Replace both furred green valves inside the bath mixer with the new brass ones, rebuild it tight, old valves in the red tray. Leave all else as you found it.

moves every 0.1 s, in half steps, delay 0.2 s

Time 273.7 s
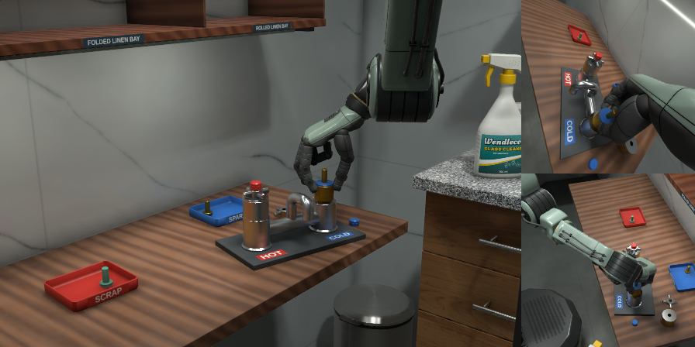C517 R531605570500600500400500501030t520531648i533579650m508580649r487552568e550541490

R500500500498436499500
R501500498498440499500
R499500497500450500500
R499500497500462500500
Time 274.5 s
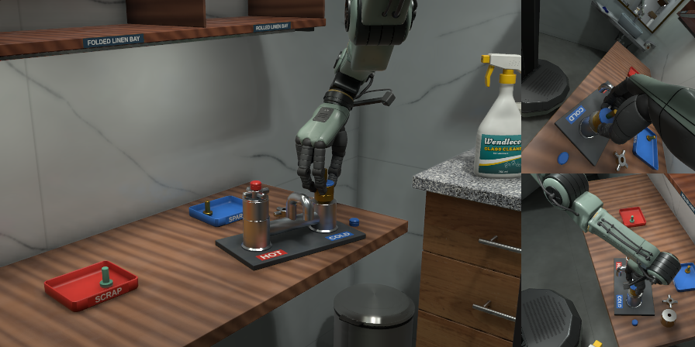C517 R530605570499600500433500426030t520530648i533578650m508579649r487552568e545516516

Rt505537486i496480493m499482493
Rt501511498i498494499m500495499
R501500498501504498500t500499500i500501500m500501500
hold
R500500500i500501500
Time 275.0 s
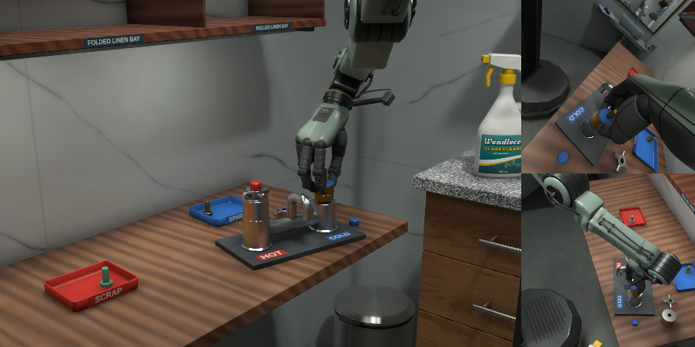C517 R531605570499600500433500425031t519530648i532579650m508580650r487552568e545515517

R500500500500506500500t501501500i500501500m500501500
R500500500500522500500t501498500i500503500m500503500
R500500500500540500500t501495500i500507500m500507500r500498504
R500500500500552500500t501493500i499508500m500508500r500499506
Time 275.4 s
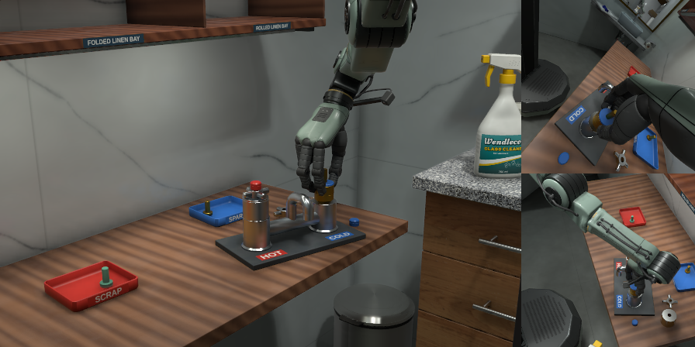C517 R530605570500600500431500427035t519527648i532581650m508582650r487552568e545518515

R500500500500560500500t500497500i499505500m500505500r500499506
R501500498502566501500i499502500m500501500r500499506
R500502500502570501500t500502500i499500500r500498505
R500502500502574501500r500499504
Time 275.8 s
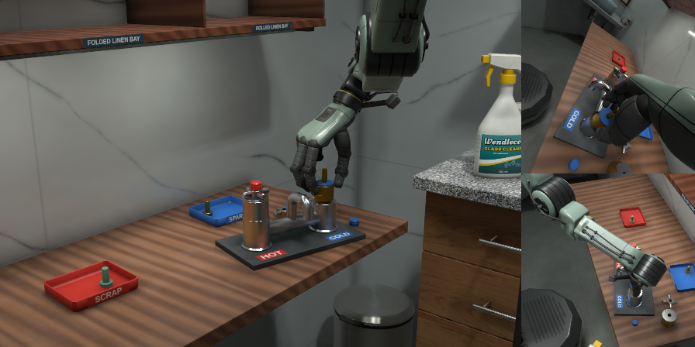C517 R531605570501600500409501458049t520522649i532589650m508590650r487550573e549529504

R500500500502578501500
R499500497502580501500r500500502
R500500500500578500500
R500500500500576500500
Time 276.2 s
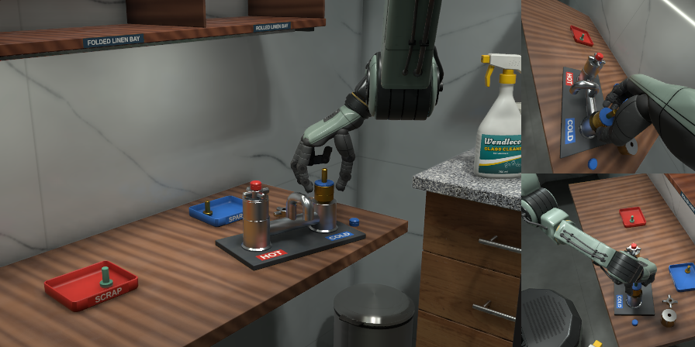C517 R531605570500600500401500514047t520523649i531589650m508589650r487549579e550543486

R500502500503574499500
R500502500503572499500
R498500499501566498500
R500500500501562498500
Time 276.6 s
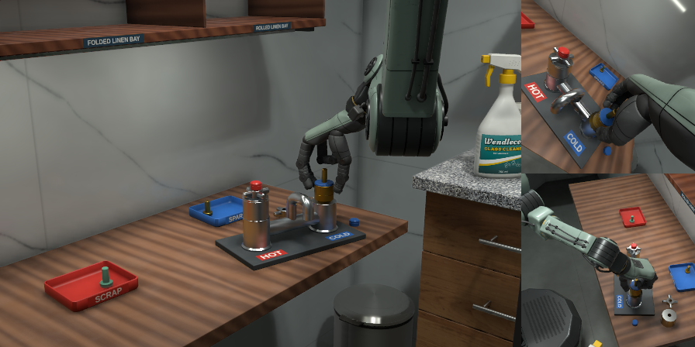C517 R531605570500600499426500567046t520524649i531589650m508589650r487549580e547551468

R499502502501560498500
R499502502501558498500
R500500500501556498500
R500500500501554498500
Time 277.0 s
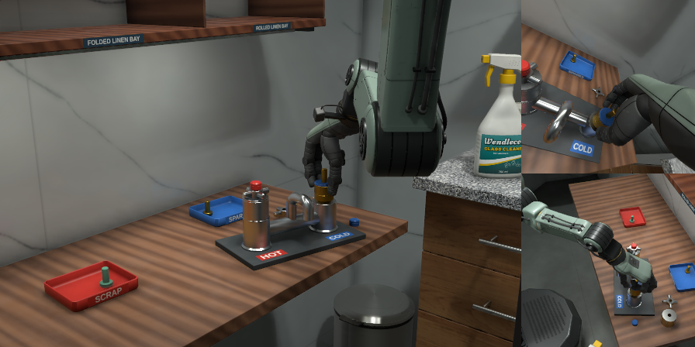C517 R531605570500600500466500594046t520524649i531589650m508589650r487549580e543555458

R500500500500554500500
R497500501500554500500
R497502501501556498500
R500500500501558498500
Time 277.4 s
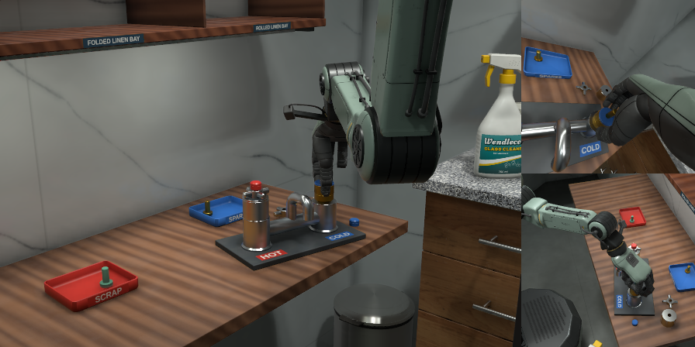C517 R531605570500600500508500600046t520524649i531589650m508589650r487549580e541555454

R500500500500560500500
R500500500498564499500
R499500502498566499500
R499500502500572500500
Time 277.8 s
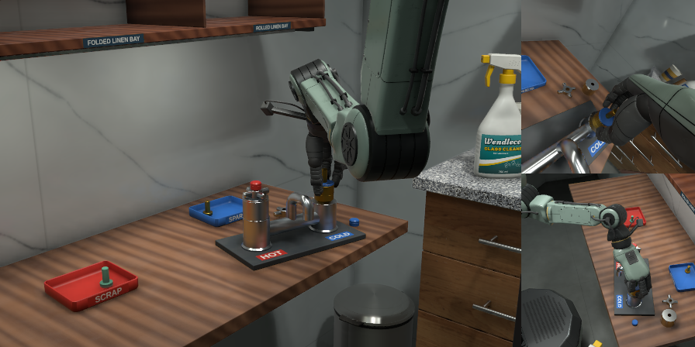C517 R531605570500600501551500586046t520524649i531589650m508589650r487549580e538555457

R500502500497578501500
R498500499497578501500
R497500501498578499500
R499500502498580499500
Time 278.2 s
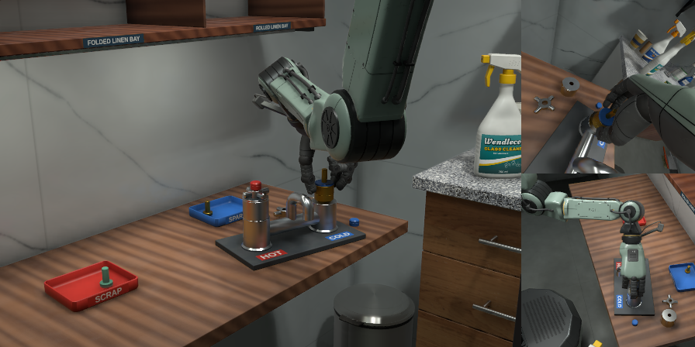C517 R531605570500600501589500546046t520524649i531589650m508589650r487549580e532551469

R500500500497578501500
R500500500497576501500
R500498500499576502500
R500498500498572503500
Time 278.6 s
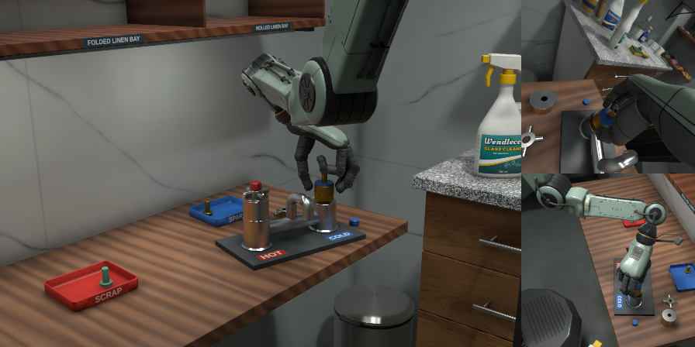C517 R531605570501600501599499488046t520524649i531589650m508589650r487549580e526541487

R501500498498566503500
R501498498499560502500
R500498500499550502500
R500498500499536502500
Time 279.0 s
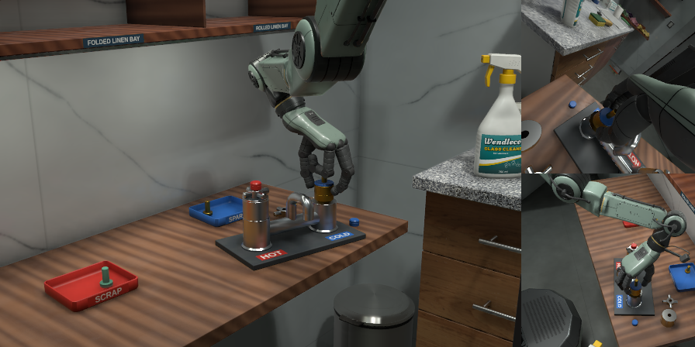C517 R531605570501600501578500438046t520524649i531589650m508589650r487549580e524527504

R500498500499518502500
hold
hold
Ri500498500m500499500
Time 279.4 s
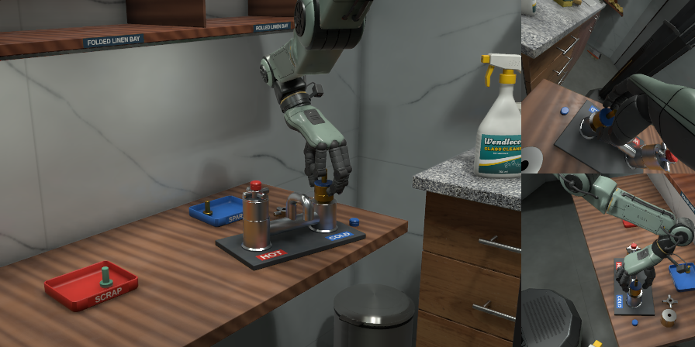C517 R531605570501600501558500418046t520524649i531589650m508589650r487549580e525517514

Rt499504500i500494500m500496500
Ri500494500m500495500
R500500500500498500500t500504500i500494500m500495500
Rt500504500i500494500m500495500
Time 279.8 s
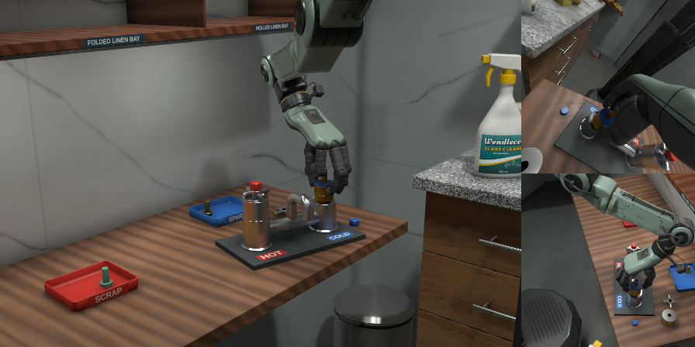C517 R531605570500600500558500419044t520524649i531586650m508588650r487549580e526517514

Rt500499500i500498500m500495500
R498500499500498500500m500495500
R500500500500494500500t501510498i499493498m500496498r500500499
R500500500500480500500t503531491i498482495m499487494r500500497
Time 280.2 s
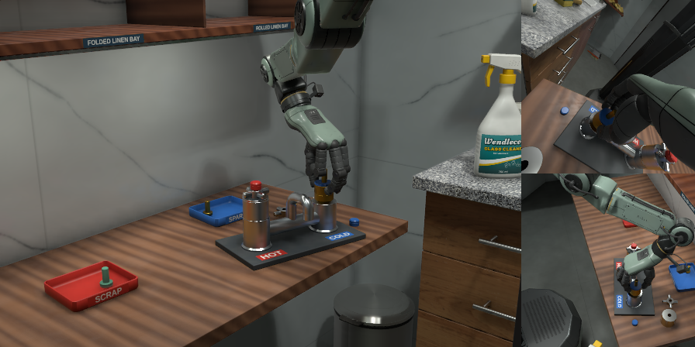C517 R531605570500600500559500419036t519527649i531582651m508582650r487549580e526517514

R500500500500462500500t505548481i497474491m499479490r500500496
R498500499500446500500t506551477i496472489m499476489
R498500499500438500500t506551477i495472489r500500497
R500500500500432500500i495471489m499476489r500500497
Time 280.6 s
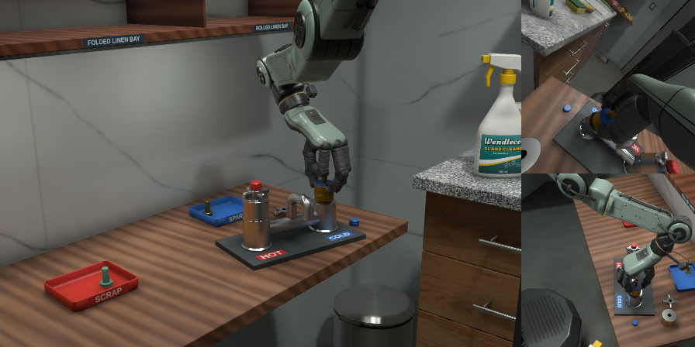C517 R531605570500600500571500429031t520530648i532579650m507580649r487549577e525523508

R499500497501426498500t505550477m500476489r500500497
R499500497501424498500r500500497
R501500498500422500500r500501497
R500500500502422501500
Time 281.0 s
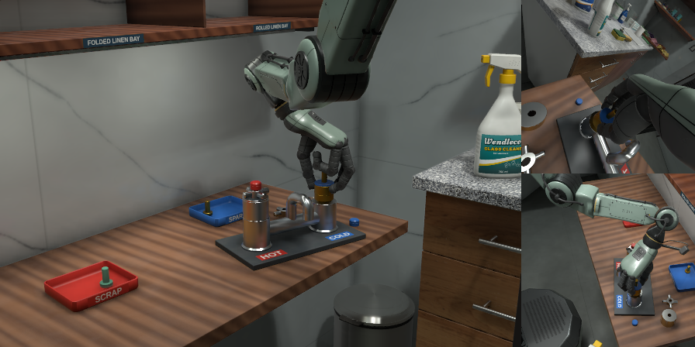C517 R531605570500600500597500474029t521531648i532579650m506579649r487549574e525537492

R500500500503422499500r500501497
R500500500501420498500
R500500500500422500500
R500500500502426501500t504550477r500501498
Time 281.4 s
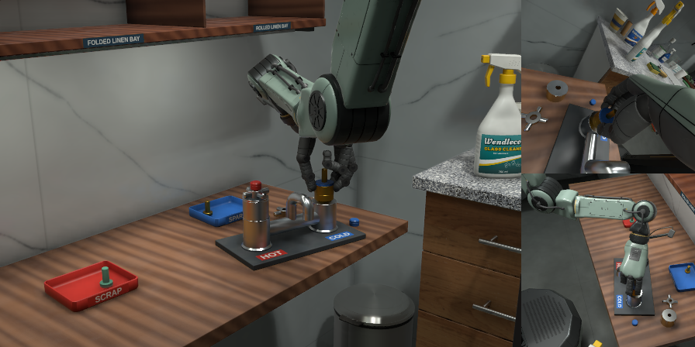C517 R531605570500600500594500533030t521530648i533579650m508579649r487550570e530548474

R500500500502430501500
R500500500502434501500
R500500500502438501500
R498500499502440501500
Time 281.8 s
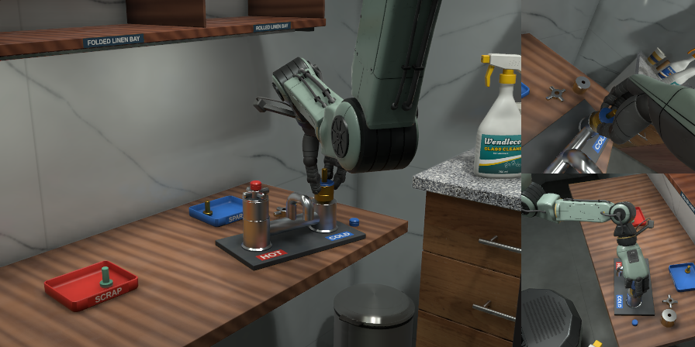C517 R531605570500600499561500579030t521531648i533579650m508579649r487551568e536554460

R498500499502442501500
R500500500501444503500
R500500500499446502500
R500500500500446500500
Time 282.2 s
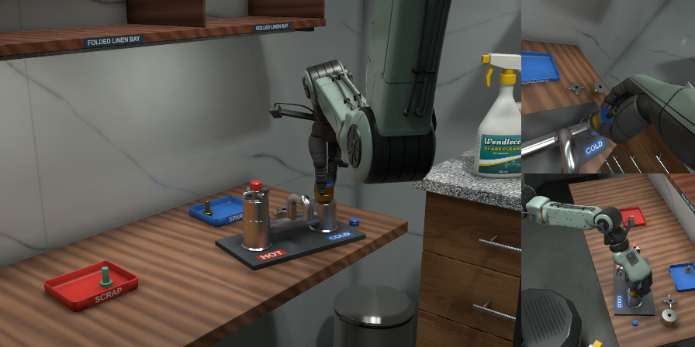C517 R531605570501600500519500598030t520531648i533579650m508580649r487551567e540555454

R500500500502444501500
R500500500501444503500
R500500500499442502500
R500500500500438500500
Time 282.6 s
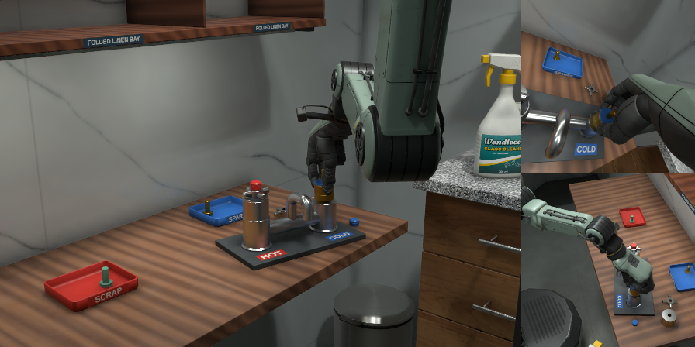C517 R531605570501600500477500597030t520531648i533579650m508580649r487551567e543555456

R500500500500436500500
R500500500500434500500
R500500500500430500500
R500500500498424499500
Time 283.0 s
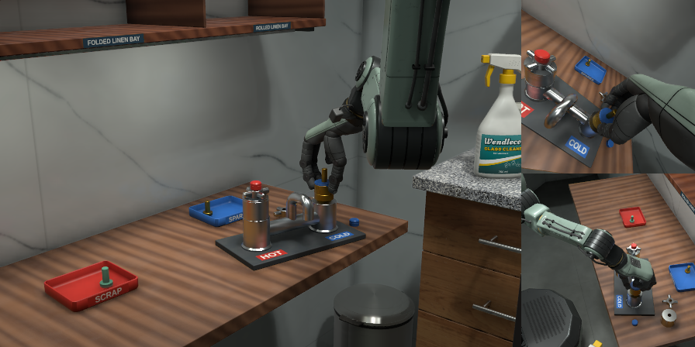C517 R531605570500600500435500576030t520530648i533579650m508579649r487551567e546553464

R500500500498422499500
R500500500499422502500
R500500500499422502500
R500500500498422499500
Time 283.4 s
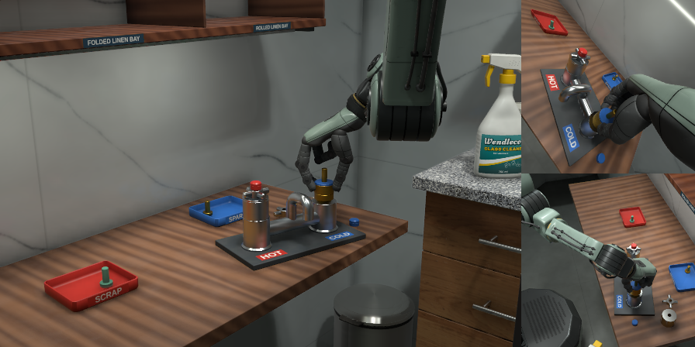C517 R531605570501600500404500529030t520530648i533579650m508579649r487551567e549546481

R500500500498424499500
R500500500500430500500
R500500500500434500500
R500500500500440500500
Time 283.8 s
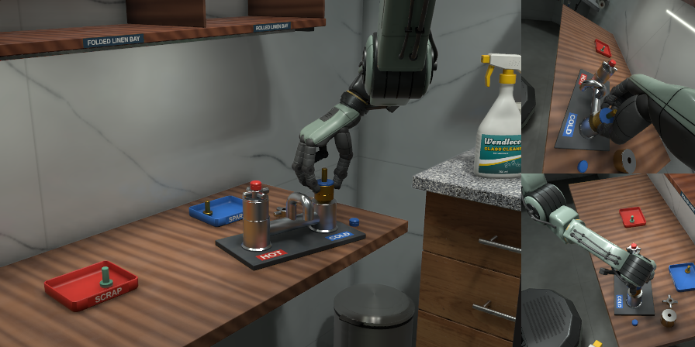C517 R531605570500600500405500470030t520530648i533579650m508580649r487551567e550533500

R498500499500450500500
R498498499501464498500
R500496500
R500492500
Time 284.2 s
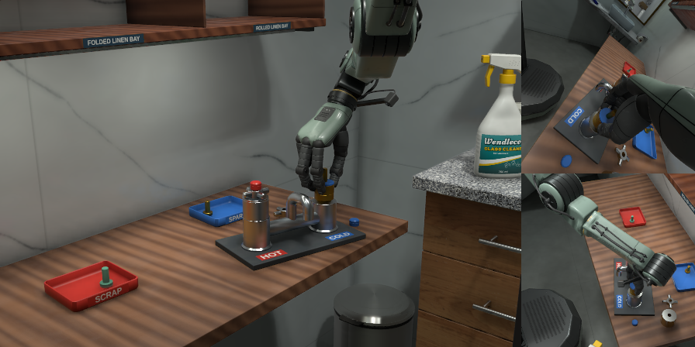C517 R531605570499600500428500431030t520530648i533579650m508580649r487551567e546519514

R500490500500500500500
hold
R500496500
R500498500
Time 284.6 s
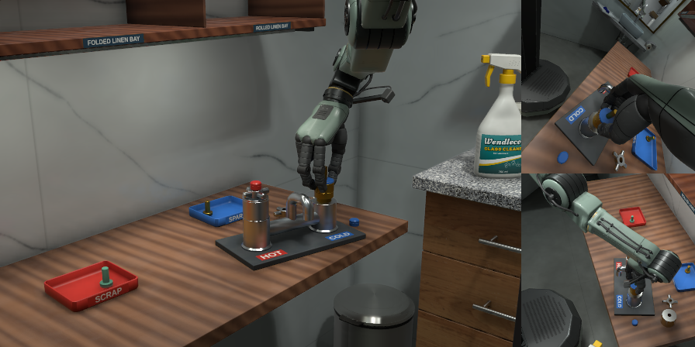C517 R531603570500600500433500426030t520530648i533579650m508580649r487551567e545518515

hold
R501498498
hold
hold
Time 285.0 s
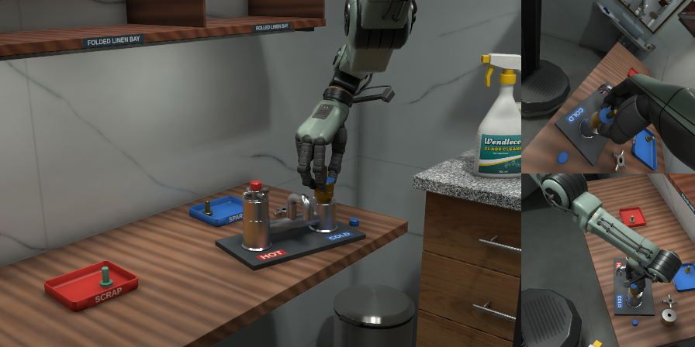C517 R531603570500600500433500426030t520530648i533579650m508580649r487551567e545518515

R499490502500506500500
R499478502500514500500i494471488m499477490r500501500
R501472498500518500500
R501468496500520500500
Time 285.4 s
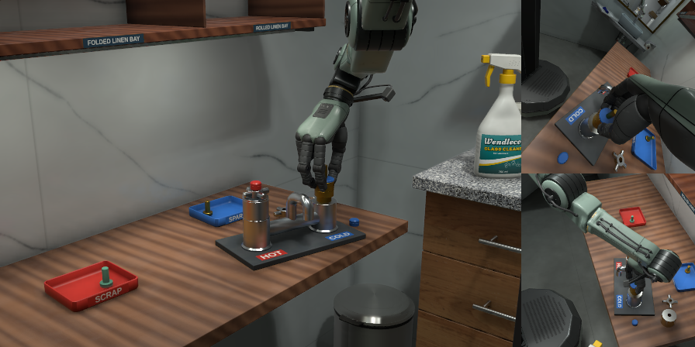C517 R530602570500600500432500427030t520530648i533579650m508580649r487551567e545519514

R498468499500522500500
R493470500500524500500
R477480499500528500500
R461488498500532500500
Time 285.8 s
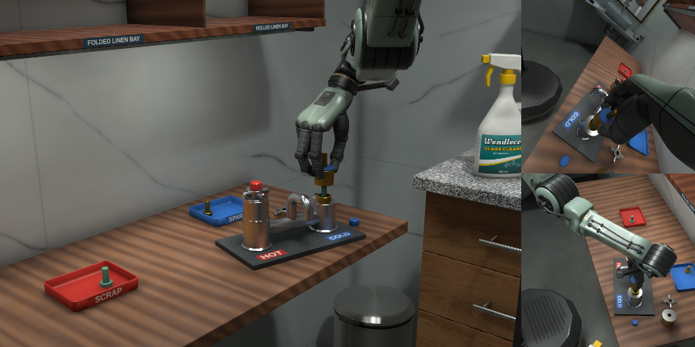C517 R530596570500600500421501438030t520531648i531579650m507580649r487552567e547526508

R447492497499534502500
R441496495499534502500
R438500496500536500500
R440502497502536501500
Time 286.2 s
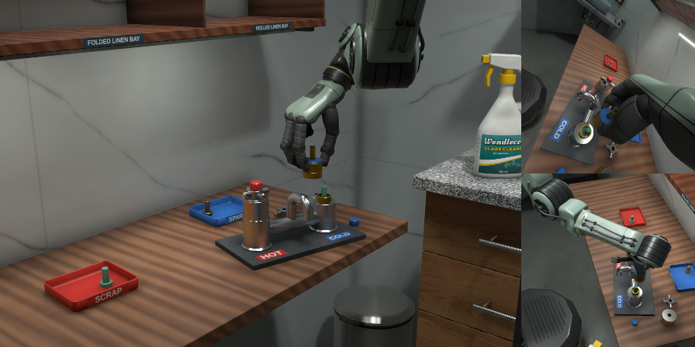C517 R523592570500600500409500459030t519531648i531579650m507580649r487552567e545532501

R440508497502536501500
R441516495502536501500
R441522495502536501500
R440526497500536500500
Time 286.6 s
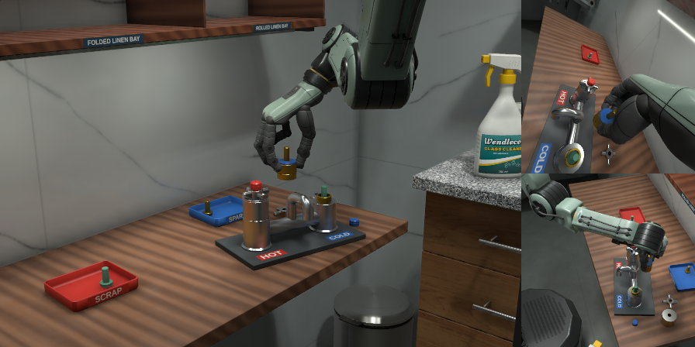C517 R509593569501600500401501486030t519531648i531579650m507580649r487552567e541539493

R440528497500536500500
R440530497502536501500
R441530495502536501500
R441528495502536501500
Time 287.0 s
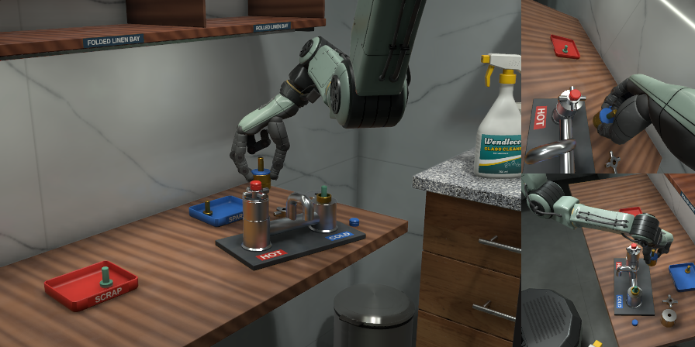C517 R496599568501600499401501514030t519531648i531579650m507580649r487552567e537544484

R440528497502536501500
R440528497502536501500
R443528496503534499500
R447526497503532499500
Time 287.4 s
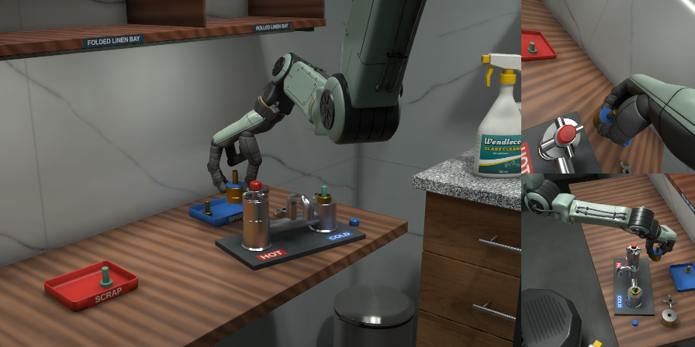C517 R482605567500600499409500541030t519531648i531579650m507580649r487552567e532548477

R459520497502524501500
R472514499502516501500
hold
R498502499
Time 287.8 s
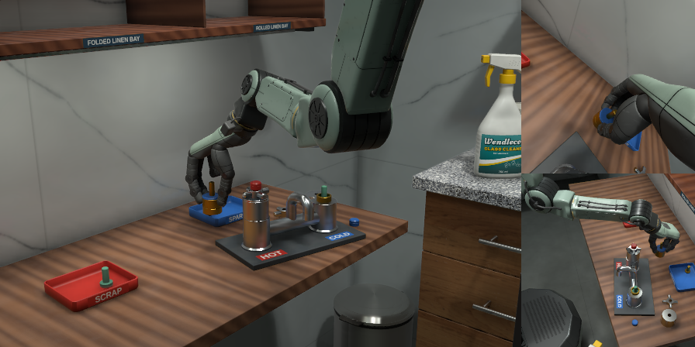C517 R471611566500600499421500561030t519531648i531579650m507580649r487552567e528549472

hold
hold
hold
R500508500500502500500e500510500
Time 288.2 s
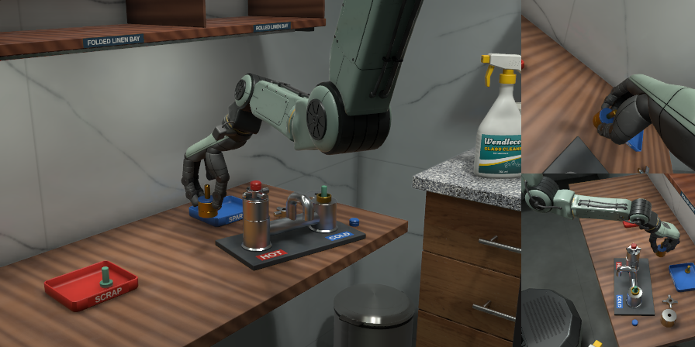C517 R469612566500600500423500564030t519531648i531579650m507580649r487552567e528549471

R500526500e500526500
R500538500e500538500
R500540500e500542500
R500532500e500538500
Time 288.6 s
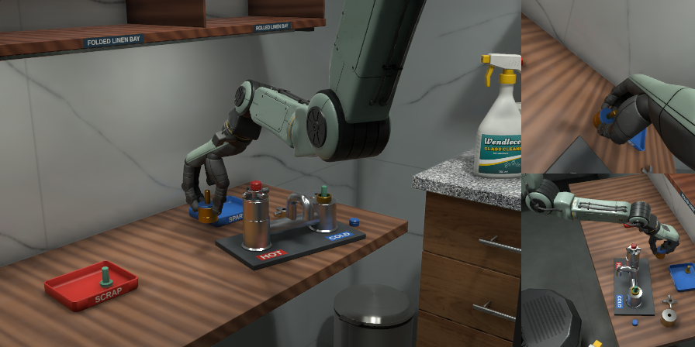C517 R469616566500600500423500564030t519531648i531579650m507580649r487552567e528552471

R500516500e500522500
hold
hold
hold
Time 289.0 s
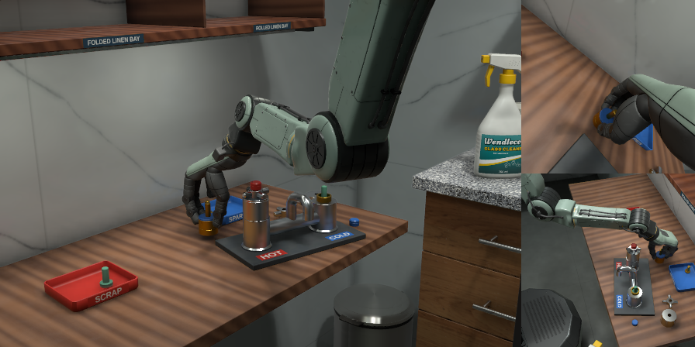C517 R469622567500600500423500564030t519531648i531579650m507580649r487552567e528559471

hold
R500506500
R500510500
R500512500
R500512500
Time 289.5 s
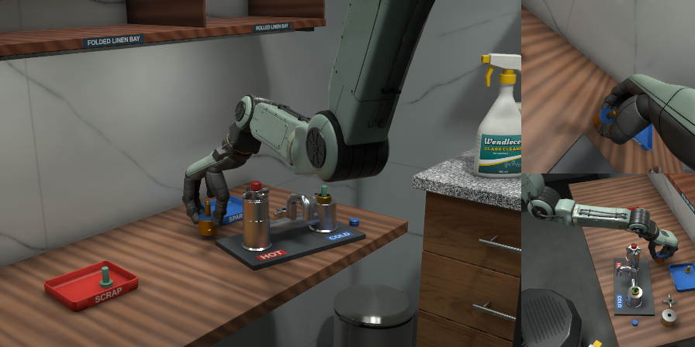C517 R469622567500600500423500564030t519531648i531579650m507580649r487552567e528559471

hold
hold
hold
R501500498500498500500t503540485i496477492m500482493
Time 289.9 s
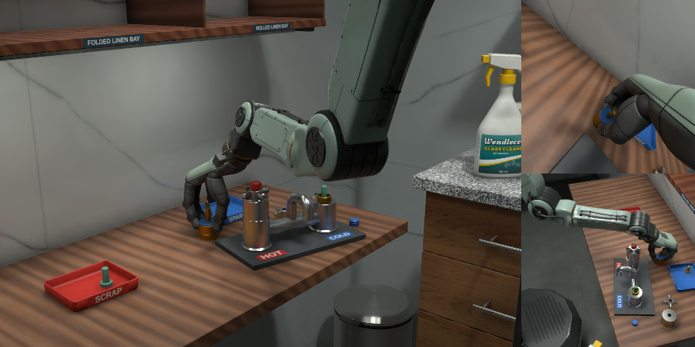C517 R469625567500600500423500564030t519531648i531579650m507580649r487552567e528559472

Rt500514497i498492498m500494498
R500500500t500499500i500501500m499500500
R500500500500498500500m500501500
hold
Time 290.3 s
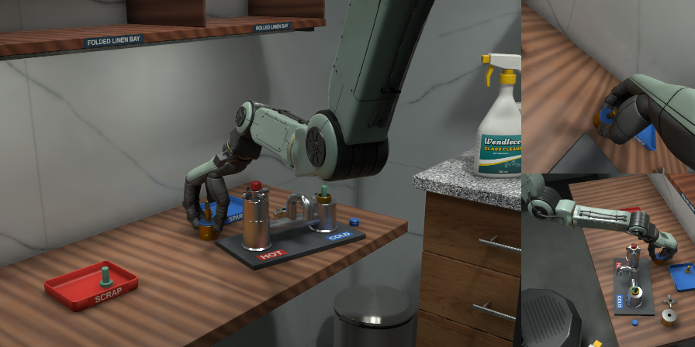C517 R469625567500600500423500564031t519529648i531580650m507580650r487552567e528559472

R500498500t500500499i500501500m501501500
R500482500t500498500i500502500m500502500
R500462500t500495500i499506500m500507500r500499503
R501448498500502500500t500493500i499508499m501509499r500499506
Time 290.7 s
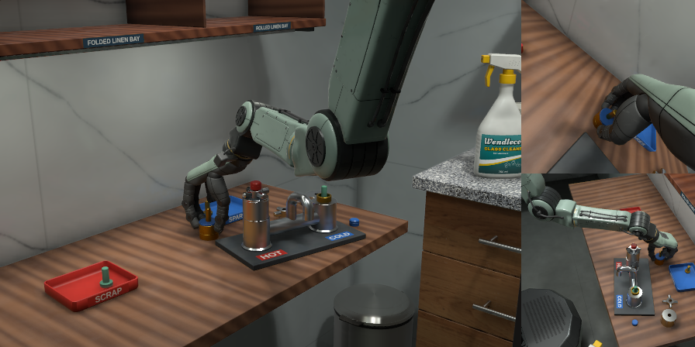C517 R469624567500600500422500563036t519527648i532582650m507582650r487552567e528559472

R499442497t500496501i499506500m501506500r500499506
R498446499t500499500m501501500r500499507
R499458502r500499506
R499478502r500498505
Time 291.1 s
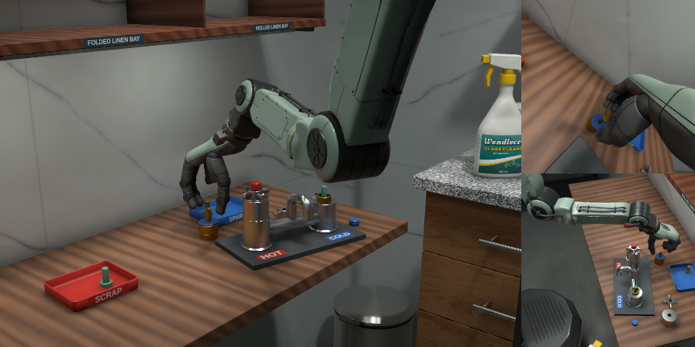C517 R469612566499600500423499564050t519521649i531589650m508591650r487550573e528559471

Rt500501500
hold
R500500500500502500500
hold
